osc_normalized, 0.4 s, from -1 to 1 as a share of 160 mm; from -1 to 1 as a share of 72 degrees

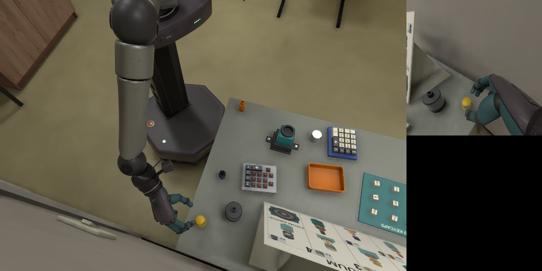R 634 -309 86, 35 49 -80, 81 -58 0, 38, tips 15 20 124, 24 73 125, 6 74 125, -10 40 66, -22 39 60. Base. Camera 803 -312 891, -39 21 -89, 60 80 -7

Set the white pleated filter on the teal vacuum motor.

[0.098, 0.069, -0.201, 0.000, 0.000, 0.000, 0.39, -0.001, 0.033, 0.000, -0.001, -0.021, 0.002, 0.000, -0.026, 0.000, 0.000, 0.000, 0.000, 0.000, 0.000, 0.000, 0.000, 0.000, 0.000]
